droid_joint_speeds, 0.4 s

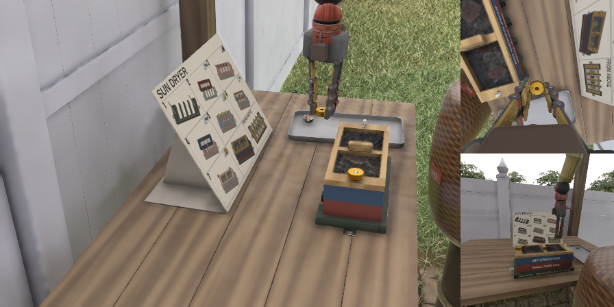R joints 13 8 26 116 0 29 -70, 458 -99 144, 0 0 -100, 84 -54 0, 27. Torso joints 288. Camera 737 1114 672, -4 -88 -47, -100 6 -2

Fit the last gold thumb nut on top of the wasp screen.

[-0.04, -0.24, 0.00, 0.22, 0.01, 0.03, -1.51, 0.85, 0.000]
